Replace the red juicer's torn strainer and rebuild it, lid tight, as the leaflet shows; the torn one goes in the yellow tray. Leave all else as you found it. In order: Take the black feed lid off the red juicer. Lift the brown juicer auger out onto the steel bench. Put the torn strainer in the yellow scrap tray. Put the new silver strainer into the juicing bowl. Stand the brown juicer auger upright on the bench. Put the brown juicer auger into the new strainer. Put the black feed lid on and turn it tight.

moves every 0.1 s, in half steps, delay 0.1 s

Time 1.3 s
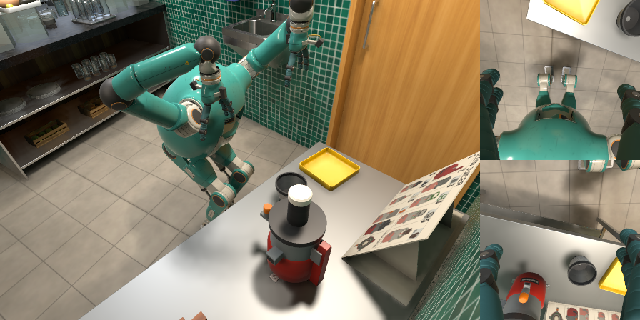C541 R474628442500600500551500586126t500425646i512574647m488574647e405597439 L544613492500600499449499414126t500575645i512426647m488426647e553590557

hold
R500496500 L500496500
R499488502e504502482 L499488502e498490499
R499478502e508498471 L497478501e497478501
R498470499e507486475 L498468499e495466502
R500460500e505474485 L500460500e491460501
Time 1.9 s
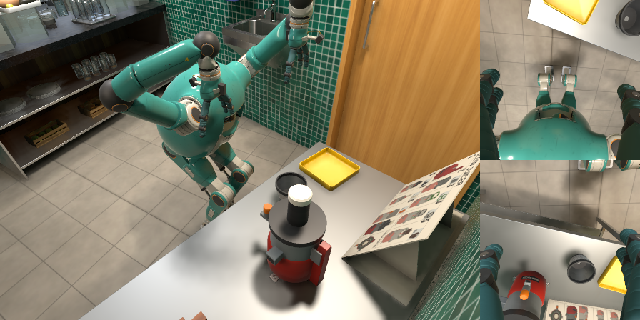C541 R474623442500600500551500586126t500425646i512574647m488574647e406595435 L544608492500600499449499414126t500575645i512426647m488426647e552586557

R499450502e505466491 L499450502e487456500
R499448502498500499500e505460498 L497446501499500497500e484454498
R500452500e500460500 L498452499e487454502
R500458500e500460500 L500458500e491458501
R500458500e497460501 L500458500e491458501
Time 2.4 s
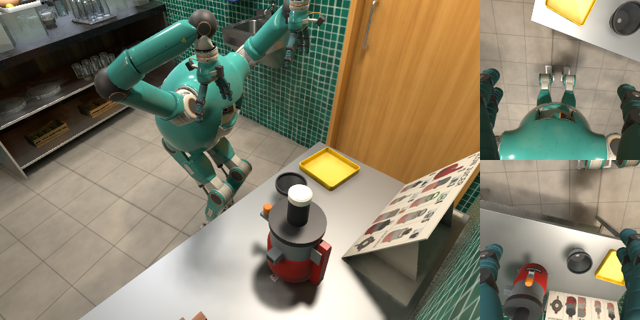C541 R474610442501600499551500586126t500425646i512574647m488574647e407585434 L544594492501600499449500414126t500575645i512426647m488426647e549573557

R500458500e497458503 L500456500e489456502
R498456499e496456505 L497456501e489456502
R497458501501500498500e494456504 L497458501e491458501
R499456502e494454506 L500456500e491456501
R500458500e495452507 L500456500e489456502
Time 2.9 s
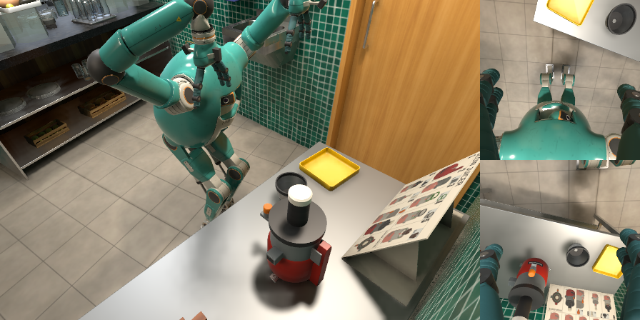C541 R473599443501600499551500586126t500425646i512574647m488574647e407575435 L543584492501600499449500414126t500575645i512426647m488426647e546564557

R500458500e493450508 L497456501e490458503
R497456501498500499500e492446512 L497454501498500499500e488454504
R497454501e491444514 L497452501e486454503
R499458502e491444514 L499458502e487458502
R500460500e488444515 L500460500501500498500e485460501
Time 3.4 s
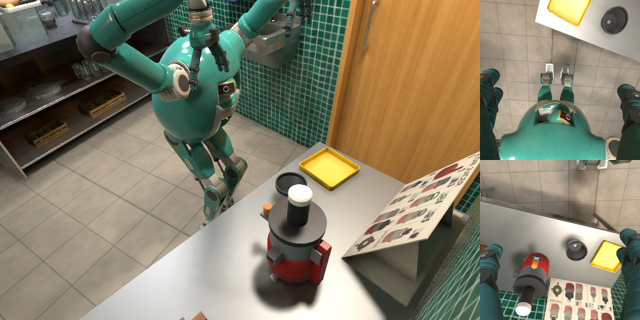C541 R473586443502600499551500586126t500425646i512574647m488574647e404557439 L543570493502600498449499414126t500575645i512426647m488426647e542549558

R500458500e487442519 L498458499e481458500
R498458499e487438523 L498458499e477458500
R500462500e488436528 L500462500e473460499
R503468499e492438529 L503468499499500502500e469464497
R505474498e494440530 L505476498e463468497
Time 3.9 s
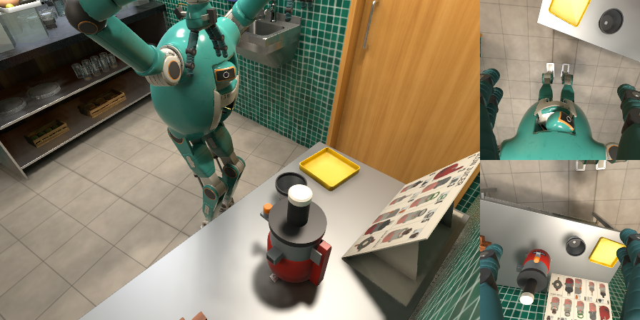C541 R473575443501600499551500586126t500425646i512574647m488574647e402540446 L543559493502600498449499414126t500575645i512426647m488426647e535538558

R506486496502500501500e499452525 L508490496501500503500e466478494
R506498496501500503500e507476511 L508502494e480492491
R506506496501500503500 L509512493501500503500
hold
hold
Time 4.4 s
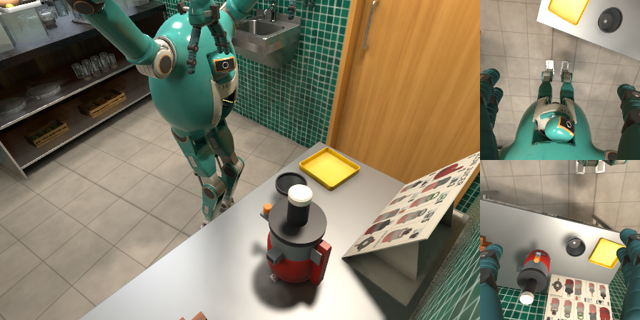C541 R475574442499600500551500586126t500425646i512574647m488574647e403534449 L545560491499600499449499414126t500575645i512426647m488426647e530536556

L494490504
E500522
hold
hold
hold
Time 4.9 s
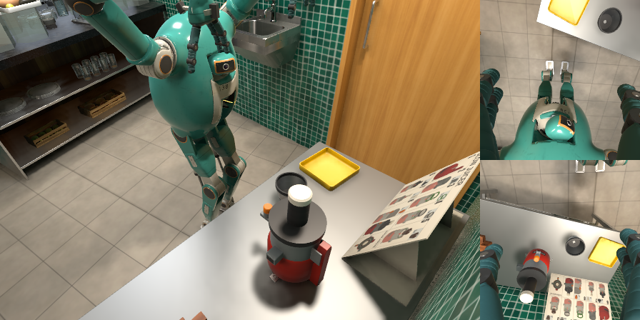C541 R474574442500600500551500586126t500425646i512574647m488574647e403534448 L545559491500600499449499414126t500575645i512426647m488426647e531536556

hold
hold
hold
B501499499
B503495497
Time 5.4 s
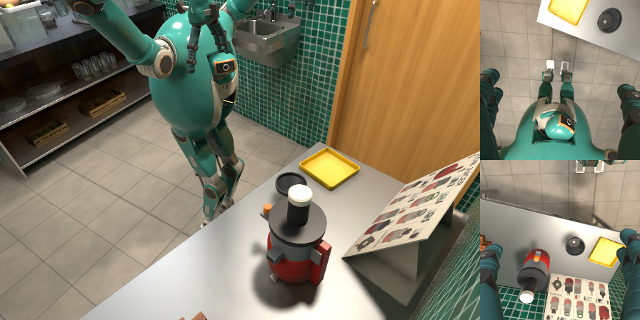C541 R474574442500600500551500586126t500425646i512574647m488574647e403534448 L544559491500600499449499414126t500575645i512426647m488426647e531536556

B507490493
B510486489
B513482486
B516477484
B518473481
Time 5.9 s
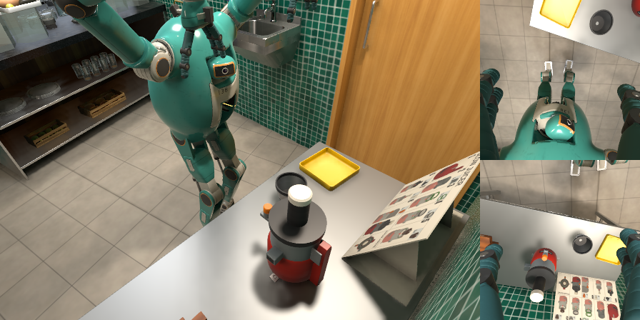C541 R470573431500600500554500584126t500425646i512574647m488574647e399534440 L543559478500600499445499416126t500575645i512426647m488426647e531536542

B520470478
B522467476
B524465475
B525464474
B525463473
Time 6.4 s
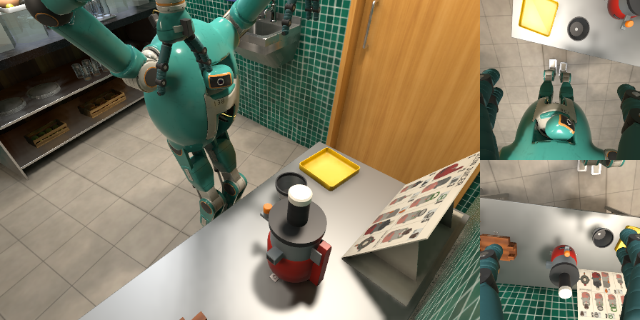C541 R460573408500600500562500579126t500425646i512574647m488574647e390534424 L536558447500600499438499421126t500575645i512426647m488426647e531536513

B525462472
B526462472
B525463473
B524464474
R500500500 B523467476
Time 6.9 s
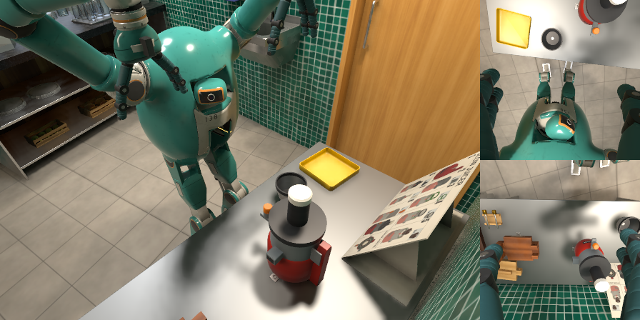C541 R447574385500600500569500573126t500425646i512574647m488574647e380534409 L527558417500600499431499428126t500575645i512426647m488426647e528536487

B521469478
B519472480
B516476482
B514480485
B511484488
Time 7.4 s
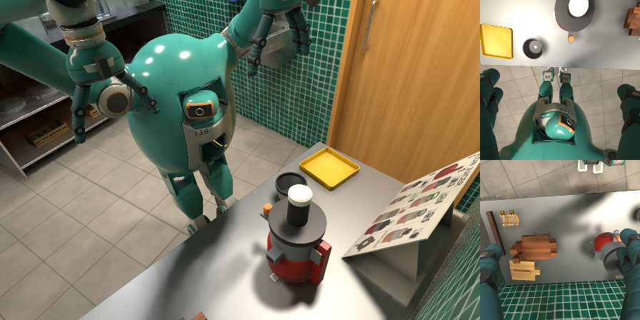C541 R434574366500600500575500567126t500425646i512574647m488574647e368534394 L516559391500600499425499434126t500575645i512426647m488426647e523536457

B508489492
B505494495
hold
hold
hold
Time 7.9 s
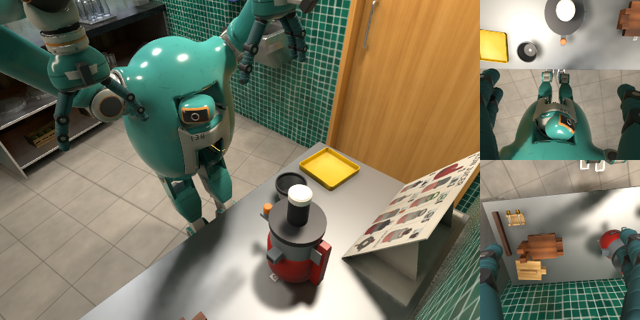C541 R432574362500600500576500565126t500425646i512574647m488574647e366534391 L514558386500600499424499435126t500575645i512426647m488426647e522536452

hold
hold
hold
hold
hold
E503501
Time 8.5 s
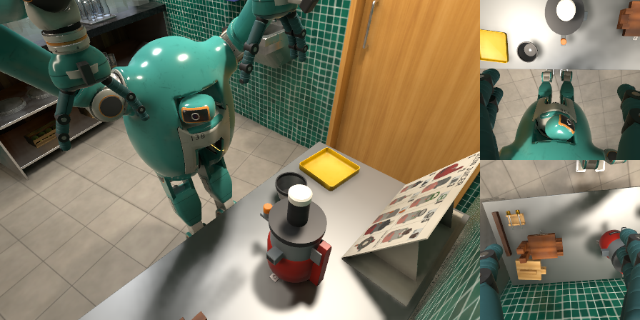C541 R432573362500600500576500565126t500425646i512574647m488574647e366534392 L514558387500600499424499435126t500575645i512426647m488426647e522536452

E520509
E549521
E583536
E613549
L500500500 E635559
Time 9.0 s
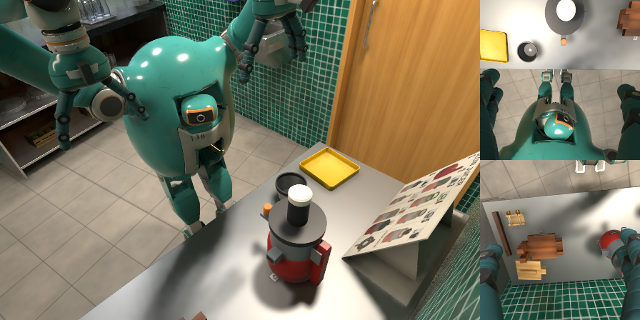C541 R432573362500600500576500565126t500425646i512574647m488574647e366534392 L514558387500600499424499435126t500575645i512426647m488426647e522536452

E645563
E642562
E627555
E602545
E567530
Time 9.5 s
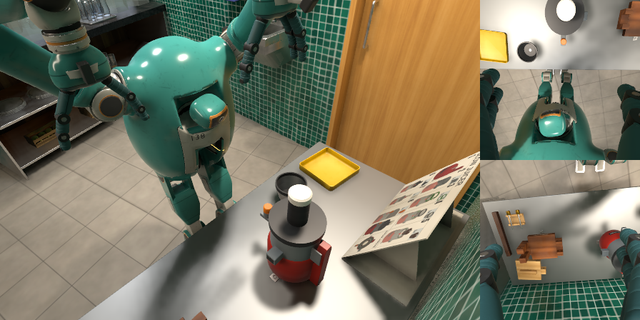C541 R432573362500600500576500565126t500425646i512574647m488574647e366534392 L514558387500600499424499435126t500575645i512426647m488426647e522536452

hold
hold
hold
hold
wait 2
Rt500501500i500499500m500499500 L501502502t500499500i500501500m500501500
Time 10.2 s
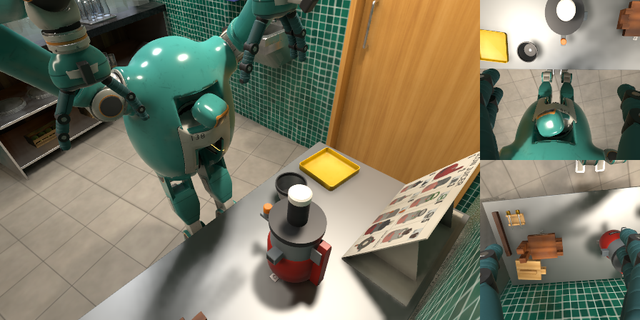C541 R432573362500600500576500565126t500425646i512574647m488574647e366534392 L514558387500600499424499435126t500575645i512426647m488426647e522536452

Rt500509500i500491500m500491500 L509512505500502500500t500491500i500509500m500509500
Rt500512500i500488500m500488500 L518524512500506500500t500488500i500512500m500512500e531496526
Rt500511500i500489500m500489500 L534544522500512500500t500489500i500511500m500511500e555500539
Rt500508499i500490499m500490499 L547560532500516500500t500492500i500511500m500511500e574510548
Rt500506500i500489500m500489500 L557574536501516502500t500493500i500511500m500511500
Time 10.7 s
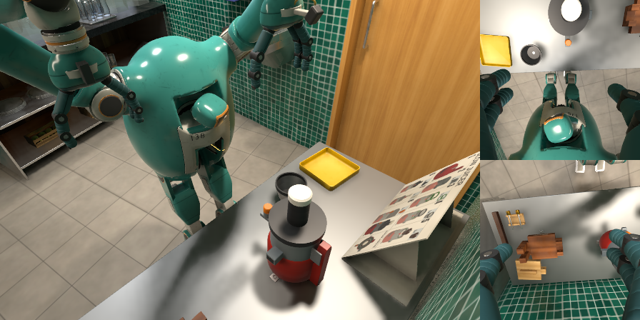C541 R432573362500600500576500565106t500438646i512561647m488561647e366534392 L519566390500600499420499440107t500563646i512439647m488439647e529536457

Rt500506500i500490500m500490500 L558578538501518502500t500494500i500511500m500511500
Rt500506500i500495500m500495500 L556574539500520500500t500494500i500511500m500511500
Rt500507500i500496500m500496500 L557576540500520500500t500494500i500511500m500511500
Rt500500501i500497500m500497500 L559580540500520500500t500493500i500504500m500504500
Rt500512501i500487500m500487500 L559578540500518500500t500492500i500504500m500504500
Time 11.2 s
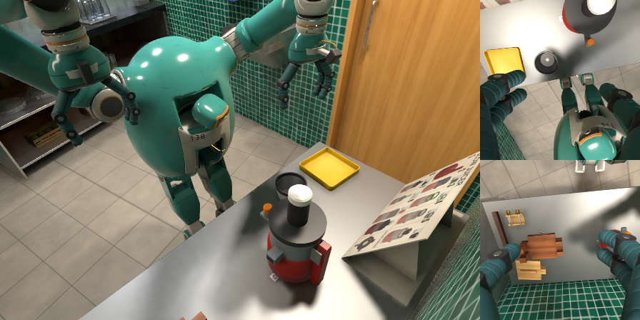C541 R432573362500600500576500565086t500447646i512549647m488549647e366534391 L537589402500600499410499457079t500552646i512456647m488456647e552546474

Rt500503500i500499500m500499500 L559578540502518499500t500491500i500504500m500504500e543534547
Rt500507499i500496500m500496500 L558578538502520499500t500500499i500502500m500502500e537534545
Rt500498499i500506500m500506500 L558578538500520500500t500489499i500512499m500512499e535536546
Rt500498499 L558582538501518502500t500498500i500501500m500501500e536544543
L558576538500518500500t500496500e534548542
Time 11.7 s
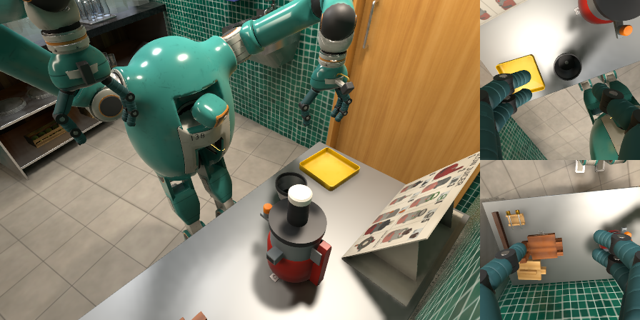C541 R432573362500600500576500565079t500451646i512547647m488547647e366534392 L553610412500600500404500474061t500541645i512463647m488463647e563557486

L558578538500520500500i500496500m500496500e530546544
L555572535500518500500
L550568535500516500500
L537548525500512500500
L524534515500508500500
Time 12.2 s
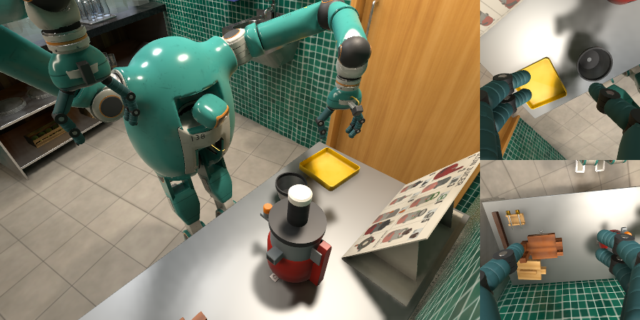C541 R432573362500600500576500565081t500450645i512549647m488549647e366534391 L567629421500600500401500489065t500541646i512460647m488460647e569567496

L512516508
hold
hold
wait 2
R498500496499502498500
R493500490498506496500
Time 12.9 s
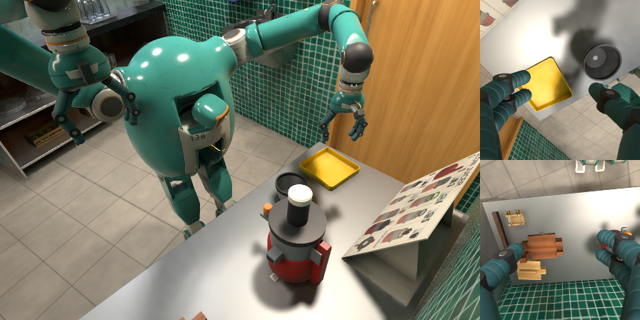C541 R432573362500600500576500565081t500450645i512549647m488549647e366535391 L568631422500600500400500491065t500541646i512460647m488460647e570568497

R486500484499512494500
R482500479499516492500
R480502474500520491500
R475504469500524489500
R473508464501528487500 L500502500
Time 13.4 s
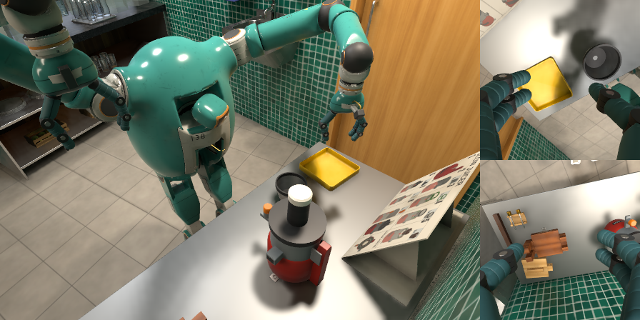C541 R428574357507600499584495554081t500450645i512549647m488549647e360540389 L568631422500600500400500491065t500541646i512460647m488460647e570568497

R471512458502530484500
R471518454503534481500
R475524452503536483500e465554476
R480532450507538482500e471556474
R486538449510538483500
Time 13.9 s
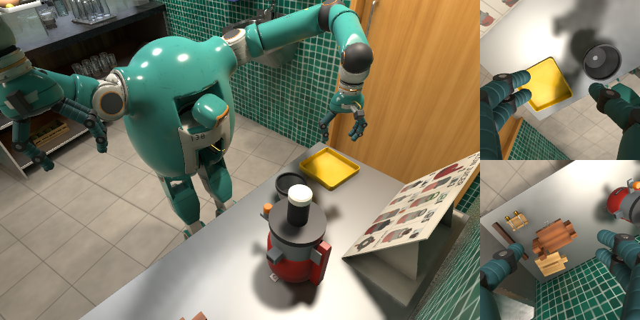C541 R421579345522597497595479525081t500450645i512549647m488549647e350554382 L568631422500600500400500491065t500541646i512460647m488460647e570568497

R495546450512538482500
R509554450514538483500e493584450
R525560452519536483500e505590447
R542564457520534485500e520586445
R559566465520534487500e534584448
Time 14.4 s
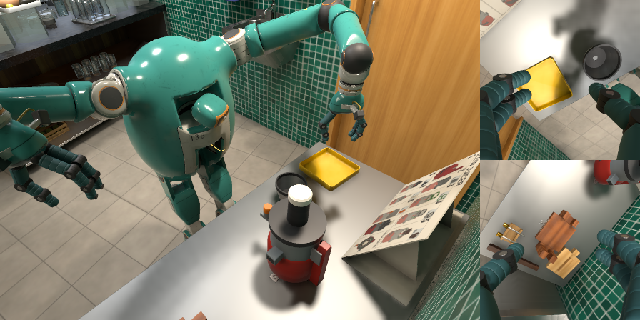C541 R424593331538593501592463487081t500450645i512549647m488549647e350576369 L568631422500600500400500491065t500541646i512460647m488460647e570568497

R577564472519530489500e546578447
R595562482520526491500e563574446
R611554495519524494500e578566448
R625552506523522497500
R637546518526518499500
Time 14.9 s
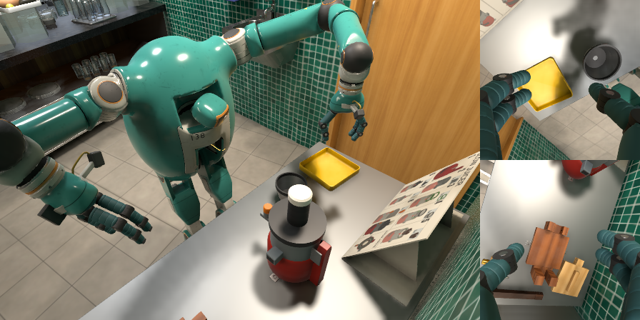C541 R449609327545589508582462457082t500450645i512549647m488549647e369596355 L568631422500600500400500491065t500541646i512460647m488460647e569568497

R642538529528516503500e616526462
R640534541530514509500e620508471
R633528548531512515500e623494481
R621522551526510519500e620480491
R612518556519510522500e616470501
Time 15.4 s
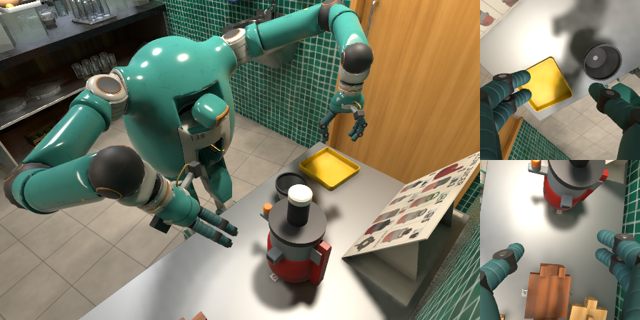C541 R486619337539588526577484439082t500450645i512549647m488549647e403597348 L568631422500600500400500491065t500541646i512460647m488460647e569568497

R605514559511512526500e613462509
R593508557505514526500e607456519
R583504553501514526500e599454526
R574496548495514524500e591450532
R565498543490516522500e584452537
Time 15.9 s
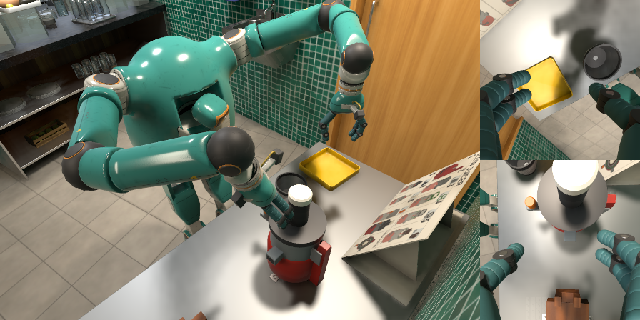C541 R512621353520594529570507429082t500450645i512549647m488549647e432585353 L568631422500600500400500491065t500541646i512460647m488460647e570568497

R556492537485516520500e572452540
R545486528484516518500e562452542 L500498500
R536486523483516516500e555458541
R530482519481514513500e544460540
R524480515483512510500e537464538
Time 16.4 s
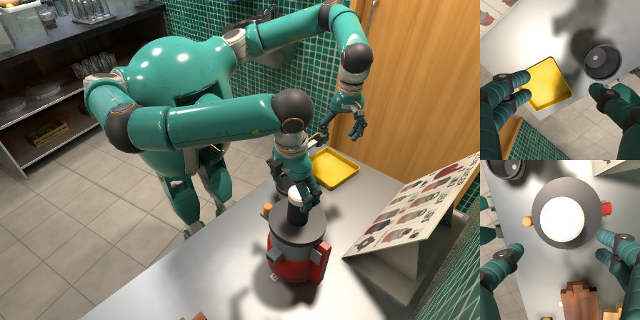C541 R524619361506599514557508419082t500450645i512549647m488549647e449573365 L568631422500600500400500491065t500541646i512460647m488460647e570568497

R520482511485512506500e531470535
R517484508487510506500e524476529
R512486508489508505500e519482522
R509492505493504503500e513488514
R504492500496502500500e506490508
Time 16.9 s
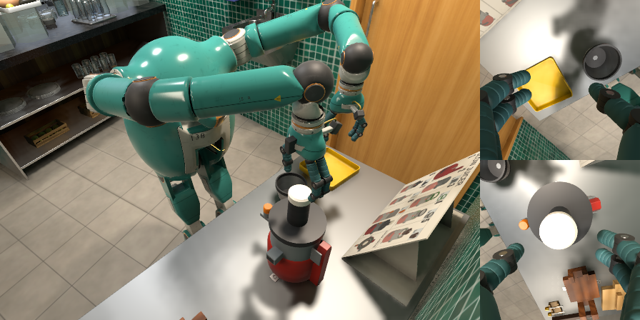C541 R529615364500600501549501413082t500450645i512549647m488549647e455567372 L568631422500600500400500491065t500541646i512460647m488460647e570568497

R500498500498502501500
hold
hold
hold
R501514502t500505500i500497500m500497500
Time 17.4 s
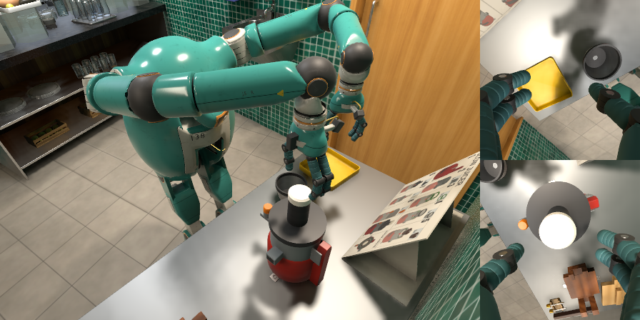C541 R529614364500600500548500412082t500450645i512549647m488549647e455566373 L568631422500600500400500491065t500541646i512460647m488460647e569568497

R500532504t500506500i500496500m500496500
R498558505i500496500m500496500
R498574505i500496500m500496500
R497584503i500496500m500496500
R498580501t500503500i500495500m500495500
